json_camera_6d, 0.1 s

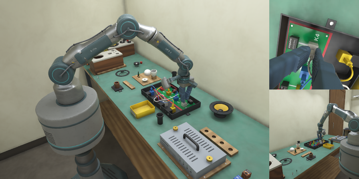R 301 63 1253, 10 85 52, -88 32 -36, 10. Base. Camera 784, -10 -85 -51
{"arm": {"position": [0.301, 0.063, 1.253], "rotation": [0.467, 0.425, -0.775, -0.879, 0.318, -0.355], "gripper": 0.010}, "base": [0.000, 0.000, 0.000]}

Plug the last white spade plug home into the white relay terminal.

{"arm": {"position": [0.303, 0.078, 1.261], "rotation": [0.473, 0.497, -0.728, -0.879, 0.318, -0.354], "gripper": 0.000}, "base": [0.000, 0.000, 0.000]}
